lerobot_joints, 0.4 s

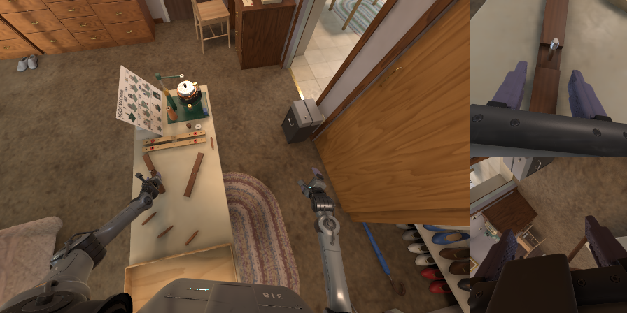R joints -23 11 7 104 -4 -35 120, 437 -369 204, 72 -12 -69, -62 34 -71, 94. L joints 4 40 -47 56 14 -26 -97, 420 531 40, 54 40 -74, 59 -81 0, 56. Torso joints 664. Base. Camera 216 4 1012, 36 2 -93, 7 -100 0
{"right_j1.pos": -23.5, "right_j2.pos": 11.0, "right_j3.pos": 7.4, "right_j4.pos": 104.1, "right_j5.pos": -4.5, "right_j6.pos": -35.2, "right_j7.pos": 120.4, "right_grip.pos": 100, "left_j1.pos": 4.2, "left_j2.pos": 40.2, "left_j3.pos": -47.0, "left_j4.pos": 55.9, "left_j5.pos": 14.3, "left_j6.pos": -25.9, "left_j7.pos": -96.8, "left_grip.pos": 60, "t1.pos": 664.4, "forward.pos": 0.0, "left.pos": 0.0, "turn_left.pos": 0.0}

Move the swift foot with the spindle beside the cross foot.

{"right_j1.pos": -23.5, "right_j2.pos": 11.0, "right_j3.pos": 7.4, "right_j4.pos": 104.1, "right_j5.pos": -4.5, "right_j6.pos": -35.2, "right_j7.pos": 120.4, "right_grip.pos": 100, "left_j1.pos": 6.7, "left_j2.pos": 36.4, "left_j3.pos": -48.2, "left_j4.pos": 47.9, "left_j5.pos": 14.7, "left_j6.pos": -21.9, "left_j7.pos": -96.9, "left_grip.pos": 60, "t1.pos": 664.5, "forward.pos": 0.0, "left.pos": 0.1, "turn_left.pos": 0.0}
